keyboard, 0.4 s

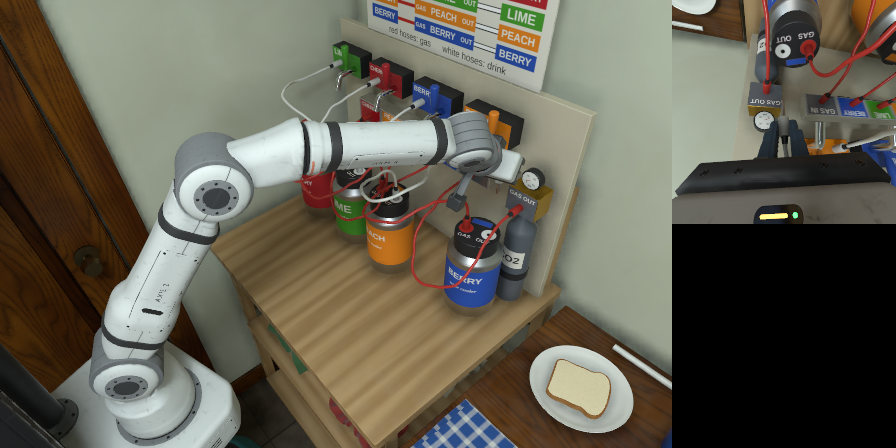R 256 575 740, 44 72 53, -79 4 61, 14. Base. Camera 966, -6 67 74, 100 9 0

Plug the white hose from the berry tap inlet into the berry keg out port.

> a1 f70 s1 i1 e1 j1 x14
